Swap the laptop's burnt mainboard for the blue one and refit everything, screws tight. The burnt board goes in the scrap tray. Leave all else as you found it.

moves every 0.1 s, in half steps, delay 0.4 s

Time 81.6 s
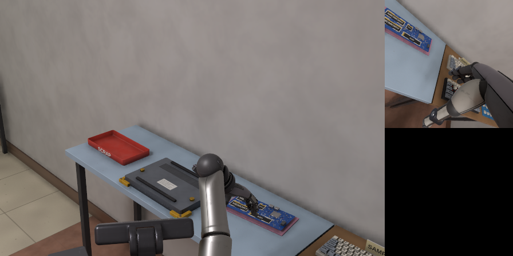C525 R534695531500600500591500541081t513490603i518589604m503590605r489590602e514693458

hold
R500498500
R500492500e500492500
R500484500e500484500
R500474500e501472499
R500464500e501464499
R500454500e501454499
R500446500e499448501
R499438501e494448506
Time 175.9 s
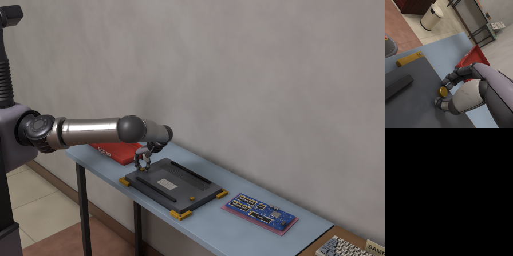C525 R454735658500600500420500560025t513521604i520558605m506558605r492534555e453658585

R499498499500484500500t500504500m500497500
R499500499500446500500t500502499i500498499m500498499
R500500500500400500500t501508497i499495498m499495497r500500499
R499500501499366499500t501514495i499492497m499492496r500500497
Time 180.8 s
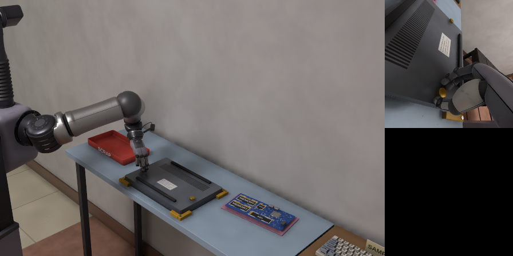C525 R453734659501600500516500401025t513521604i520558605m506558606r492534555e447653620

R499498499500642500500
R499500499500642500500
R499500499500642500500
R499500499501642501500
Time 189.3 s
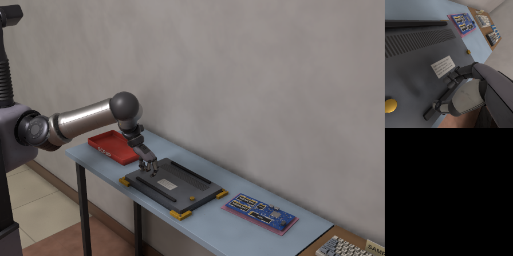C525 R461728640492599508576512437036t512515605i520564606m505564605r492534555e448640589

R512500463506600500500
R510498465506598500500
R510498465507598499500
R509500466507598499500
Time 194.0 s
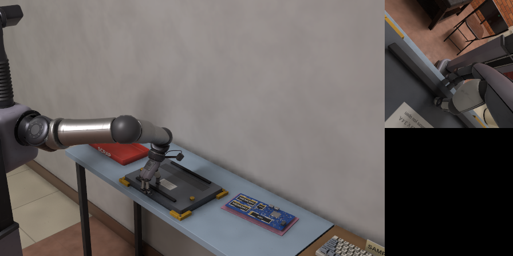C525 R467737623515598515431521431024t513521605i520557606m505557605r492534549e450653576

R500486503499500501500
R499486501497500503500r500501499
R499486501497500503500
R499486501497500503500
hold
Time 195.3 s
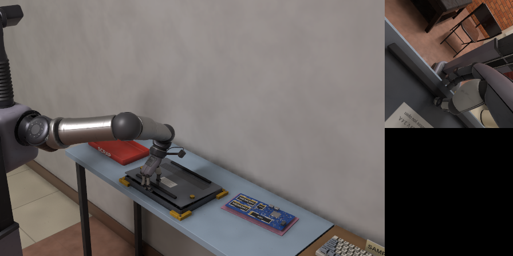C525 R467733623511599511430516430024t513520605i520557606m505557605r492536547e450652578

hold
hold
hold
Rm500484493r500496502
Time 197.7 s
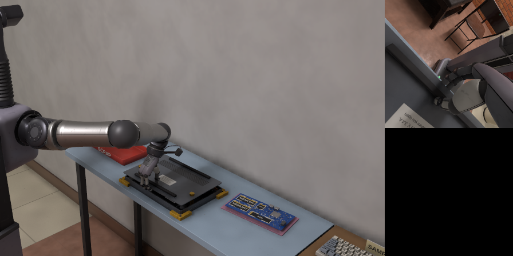C525 R467731622517597517432524431023t513521605i521556605m506557605r492531549e449655570

R489496517501504499500
R476496538500508500500
R456496563
R440496582
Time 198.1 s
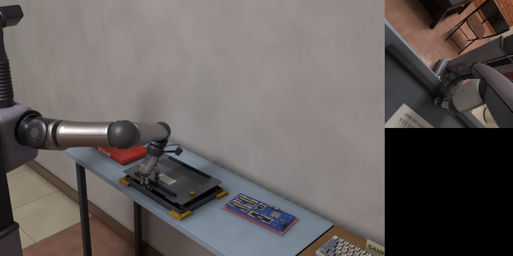C525 R467731622517597517432524431023t512521605i521556605m506557605r492531549e449655570

R427498591501502499500
R423498596
R422498597
R422498597
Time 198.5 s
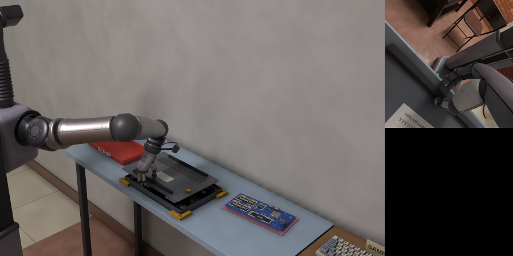C525 R461731630517597515429523433023t513521605i521556605m506556605r492531549e450650579

R422496597
R420496596
R422496594
R423498596
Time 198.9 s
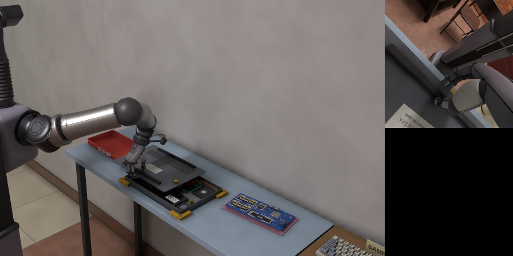C525 R449731646518597515429523433023t512521605i521556605m506557605r492531549e450644595

R423498596
R422496597
R420496596
R420496596
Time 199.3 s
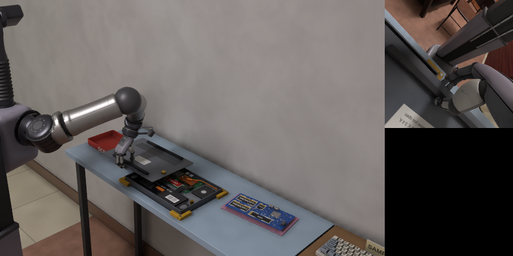C525 R436731662517597515429523433023t512521605i521556605m506557605r492531549e446643612

R422498594
R422498594
R427496589
R433498580
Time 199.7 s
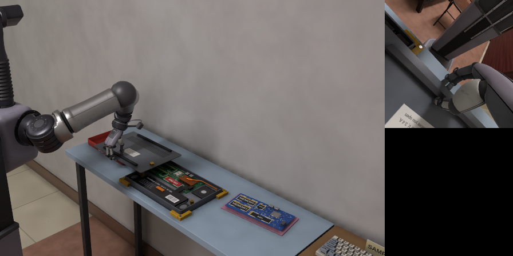C525 R424731678517597515429523433023t512521605i521556605m506557605r492531549e440644628

R452506556
R469516534
R486514514
hold
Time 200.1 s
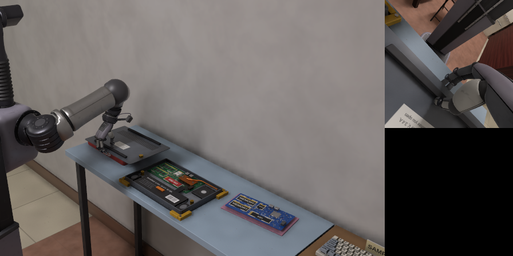C525 R412731693517597515429523433023t512521605i521556605m506557605r492531549e431648641

hold
hold
R499500499504502499500
R499504496507504501500
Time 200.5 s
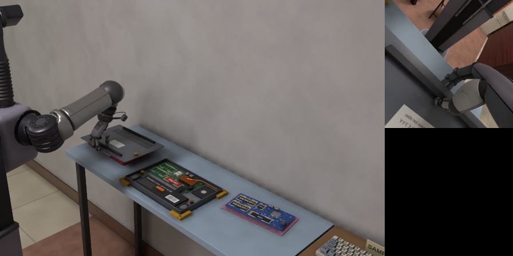C525 R408733698517597515429523433023t512521605i521556605m506557605r492531549e427651645

R499506496
R499506496
R497506500
R497504500
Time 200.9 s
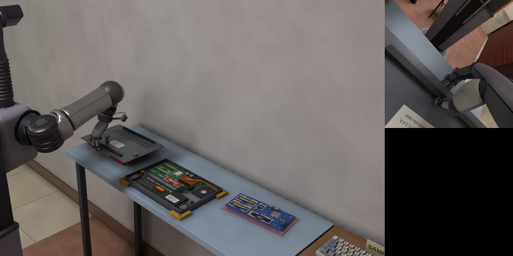C525 R408734698517597517428524434023t512521605i521556605m506557605r492531549e428651645

hold
hold
hold
hold
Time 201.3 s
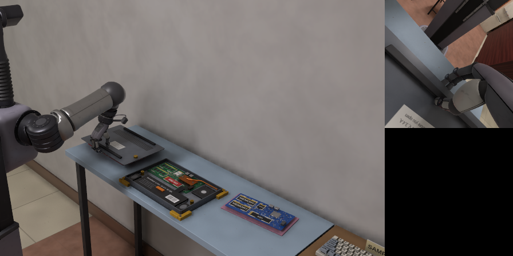C525 R408735698516597518427524435023t512521605i521556605m506557605r492531549e429652644

hold
R499498499t502520494i498490497m499492497
Rt500499500i500499500m500499500
Rt500499500i500501500m500501500
Rt500498500i500503500m500503500
R497498500500502500500t500498500i500504500m500504500
Rt501493499i500508500m500508500r500501502
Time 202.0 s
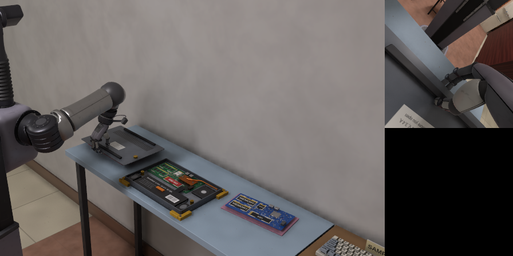C525 R408736698516597518428524435025t512520605i520556605m506557605r492531549e429652644

Rr500501504
Rt501496500m499504500
Ri499502500r500501504
Rt500501500
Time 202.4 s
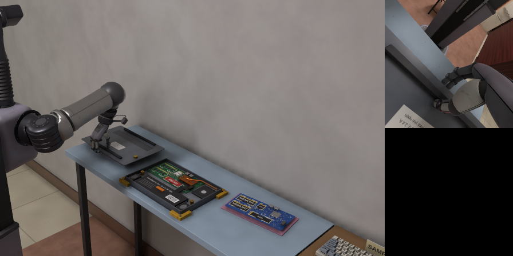C525 R408736698516597518427524436033t512516605i521561606m506562605r492532550e429652644

Rr500501502
hold
R499490499
R499476499
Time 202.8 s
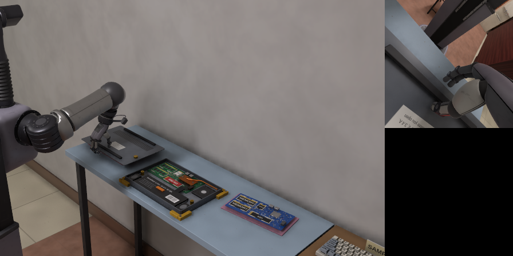C525 R408736698516597518427524436042t513512605i520566606m505566605r492533555e429652644

R499460499
R499448499
R499454499
R499470499
hold
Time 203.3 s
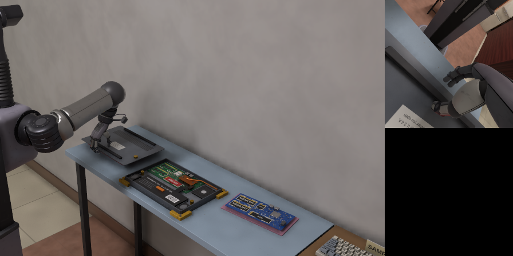C525 R408733698516597518427524436041t513513604i520566606m505566605r492533556e429651643

hold
hold
R497498500
Rt500498501i500503501m500496499
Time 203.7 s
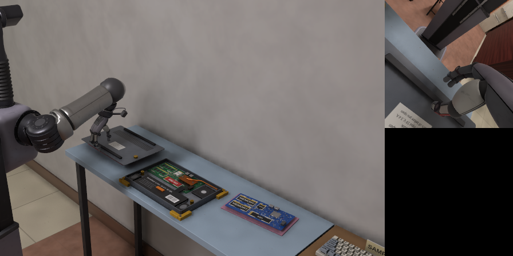C525 R408727697516597518427524436041t513513604i520566606m505566605r492533556e429648642

Rt500491501i498511501m499483490
Rt500483500i495518499m499473473
Rt500480498i495519497m500477465
Rt500485498i495513497m501488472
Rm501497483
hold
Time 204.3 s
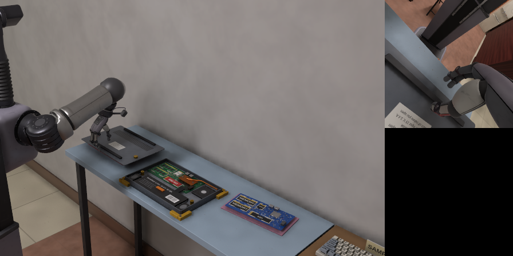C525 R408727698516597518427524436044t513508605i519573607m505554599r492533556e429647642

Rm500500496
hold
R499498499500496500500t500504501i499492501
R497498497499482499500t500509500i499485494
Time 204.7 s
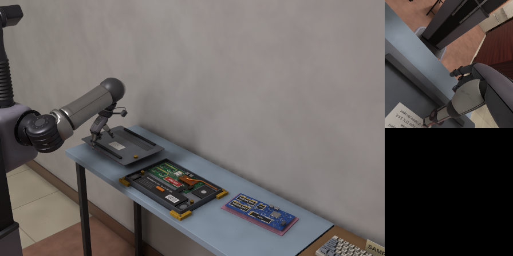C525 R408727698516597518427524436061t512490603i513589604m505537565r492533556e429647642

R496500493497464500500t500511495i500484489
R493502490496444501500t500513489i501488488
R493502487494426500500t500512487i501490492
R492502486493414501500t501512491i501490497
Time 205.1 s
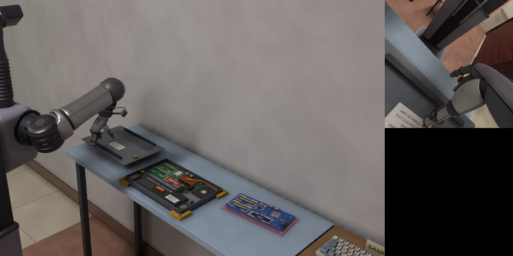C525 R408727697516597518429524434053t513494604i512581604m505537563r492533556e429647642

R490502484493404501500t501511495i501490499
R489502483493402501500t501510498i501495500
R489502483492400500500t501510499i501495500
R490502484493400499500t500503500i500499500
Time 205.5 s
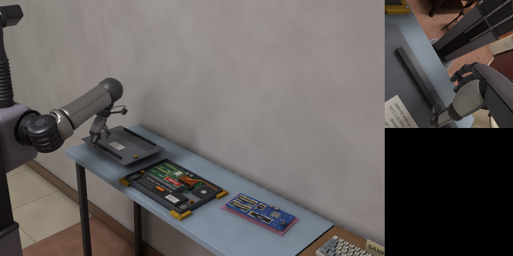C525 R407727696508598520458522412028t513510592i513565592m505537563r492533556e427649645

R490502484492400497500t500501499i501494498m500500498r500500499e477480508
R490502484493400496500t500497500i500497500m500499500r500501500
R487502484494400494500t500502500m500500501
R487502484494400494500t501503501m500500501
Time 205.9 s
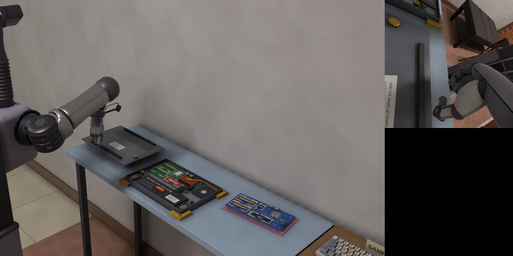C525 R405728693497598517513517402014t514521590i514558592m505537563r492533556e423648647

R487502484494400494500t500503500i500499500
R489502486494400494500t501508497i502491496m500500498r500500498
R487502484496400493500t500501500i500499500m500501500r500499500
R487502484499400493500i499502501m500500501
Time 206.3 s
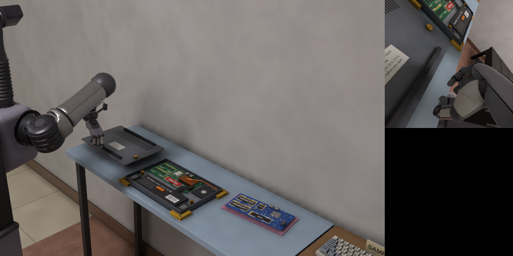C525 R403729690491599510565513425012t514521591i514555591m505536563r492534555e420644648

R487502484499400493500i499505502m500500501
R487502484501400493500
R489502483501400493500
R487504482501400493500
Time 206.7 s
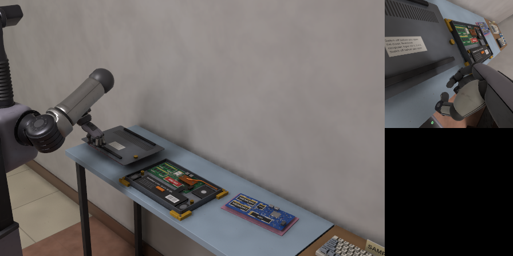C525 R402729688492600502596509472008t514525590i515553591m505537562r492534555e420639646

R486504483503402494500
R486502483503406494500
R487502484503416494500
R490502487503430494500
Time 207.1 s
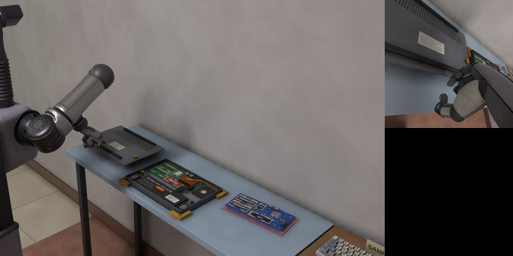C525 R400730685495600499595505530010t514523591i515555592m505537563r492533555e421634642

R492502491503448497500
R494500494501470499500
hold
hold
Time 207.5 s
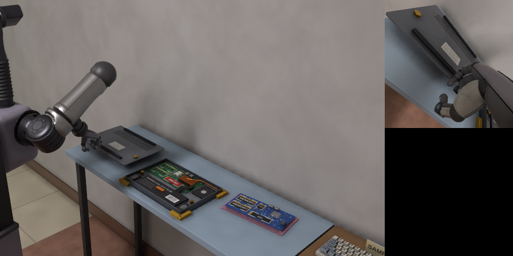C525 R398731682499600499569501572010t514523591i515555592m505537563r492533555e424631637

hold
R499500501500500500500 B500499500
B500493498
R500500500 B500483495
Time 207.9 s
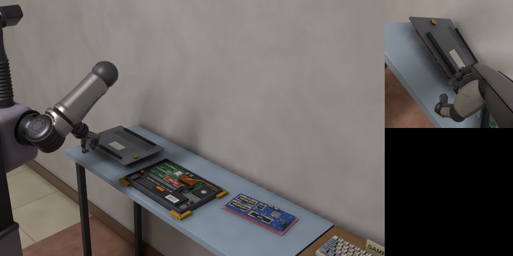C525 R398731682500600500559500581010t514523591i515555592m505537563r492533555e425630635

B500470492
B500458489
B500449486
B500441483
B499436482
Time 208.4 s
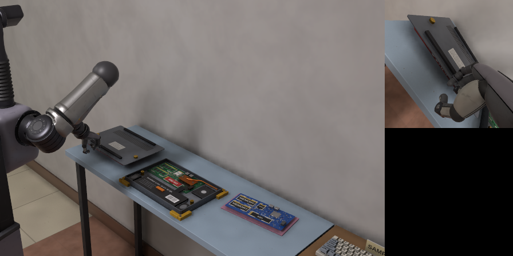C525 R402731680500600500560500580010t514523591i515555592m505537563r492533555e431630631

B499433481
B499432481
B500433481
B500436482
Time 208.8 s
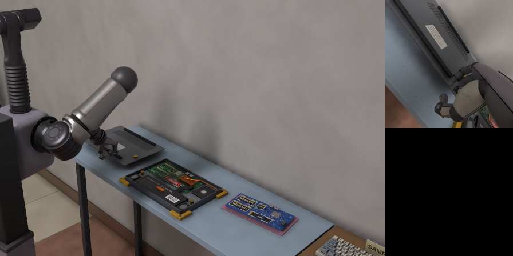C525 R425731665500600500563500578010t514523591i515555592m505537563r492533555e453630614

B500442484
R496498501 B499450486
B499459489
B500470492
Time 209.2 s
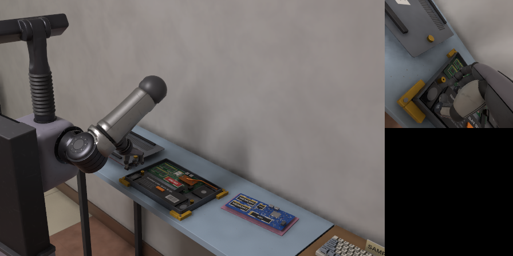C525 R453731645500600500567500574010t514523591i515555592m505537563r492533555e478630594

B500482495
hold
hold
hold
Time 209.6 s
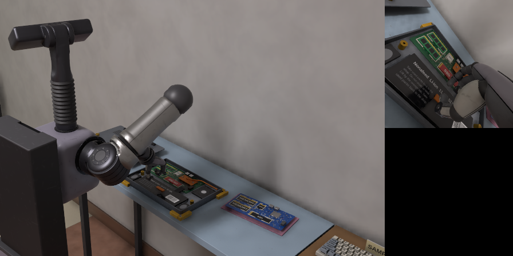C525 R471731630500600500570500571010t514523591i515555592m505537563r492533555e493630580

hold
hold
hold
hold
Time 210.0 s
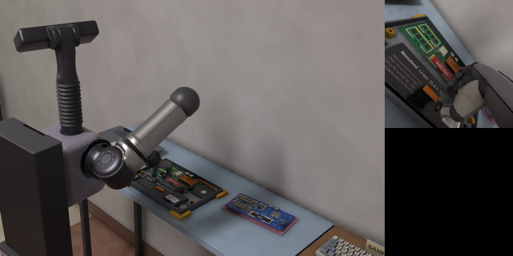C525 R473731629500600500571500571010t514523591i515555592m505537563r492533555e494630578

hold
R499518501
R497536503
R497548503
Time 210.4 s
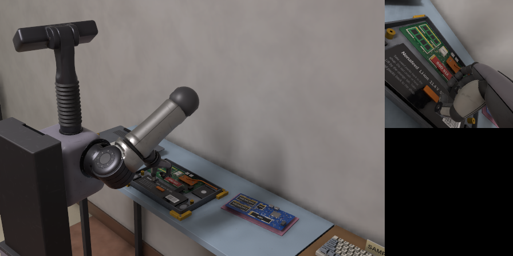C525 R474731628500600500571500571010t514523591i515555592m505537563r492533555e494630578

R496546504
R497538503
R497530500
R497520500
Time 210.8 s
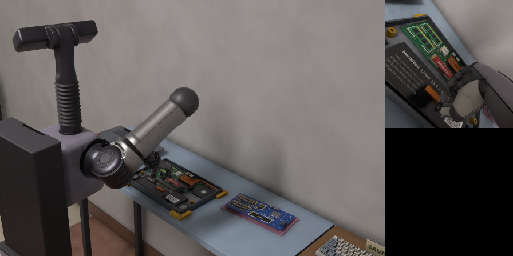C525 R474734629500600500571500571010t514523591i515555592m505537563r492533555e494634581

hold
hold
hold
Rt500504500i500496501
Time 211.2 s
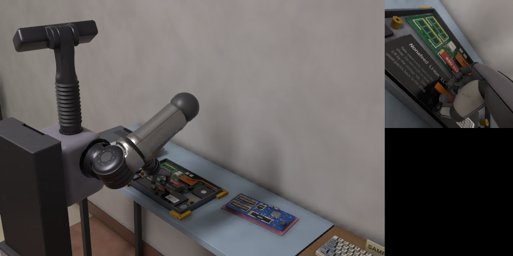C525 R473741629500600500571500571010t514523591i515555592m505537563r492533555e494638584

Rt500505500
Ri500495500
Ri500495500
Rt500497500i500495500
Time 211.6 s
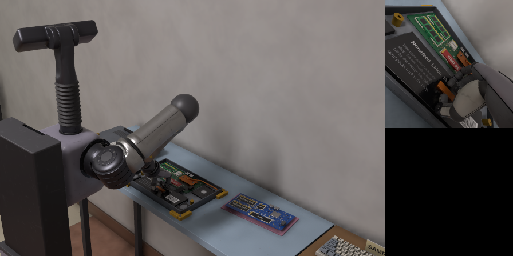C525 R473741629500600500571500571009t514524591i515554591m505537563r492533555e494639584

Ri500495501
Rt501503498i501496498
Rt502515492i503487491m500500498r500501498
Rt503524485i505481483m500500497r500500497
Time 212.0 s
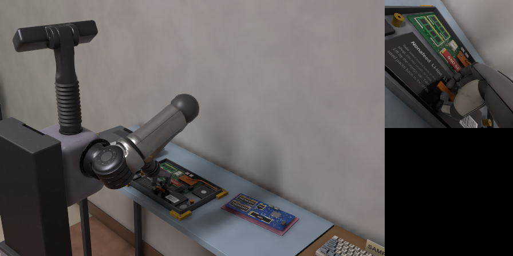C525 R473741629500600500571500571003t514527591i515549591m505536562r492533555e494639584

R497500497t504525483i506478481
Rt504526482i506476480m500500497r500500498
Rm500500497r500500498
Rr500500498
